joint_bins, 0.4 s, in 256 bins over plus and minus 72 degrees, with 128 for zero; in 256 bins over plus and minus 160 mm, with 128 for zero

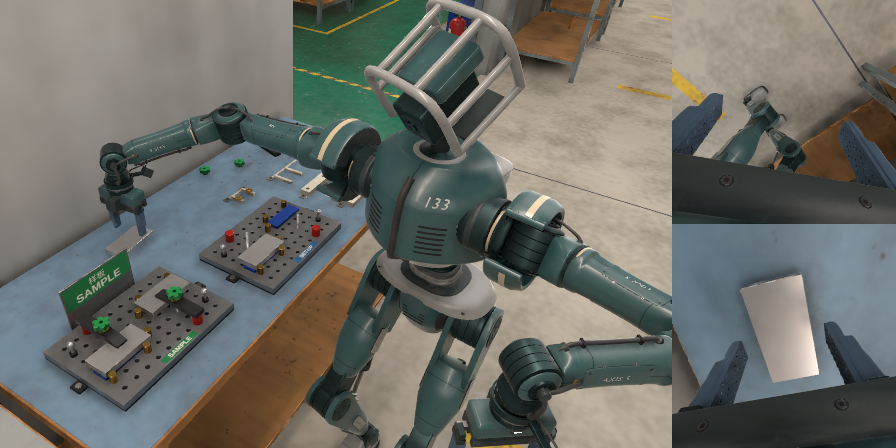R joints 74 85 -91 55 -81 76 -48, 332 -704 53, 0 0 -100, -28 96 0, 74. L joints 116 77 -107 117 99 -94 86, 373 349 195, 0 0 -100, 72 -70 0, 110. Torso joints 388. Base. Camera 879 424 941, -63 -50 -60, -65 76 5

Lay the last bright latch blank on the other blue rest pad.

126 127 127 126 130 125 127 171 128 128 128 128 128 128 128 255 128 128 128 128
